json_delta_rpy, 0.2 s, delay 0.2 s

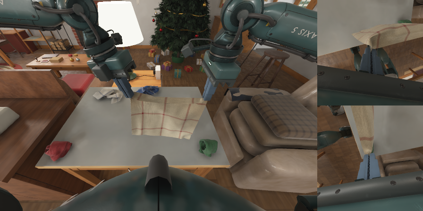R 393 -154 1081, 0 0 -100, 100 0 0, 2. L 393 93 1090, -1 -28 -96, -38 -89 26, 2. Base. Head 0 45. Camera 111 0 1320, 71 0 -71, 0 -100 0

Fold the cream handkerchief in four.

{"right": {"position": {"x": -6.5, "y": -0.1, "z": -1.3}}, "left": {"position": {"x": -5.4, "y": 0.2, "z": -1.5}, "rotation": {"roll": -0.4, "pitch": 1.7, "yaw": 6.1}, "grip": 0.03}}
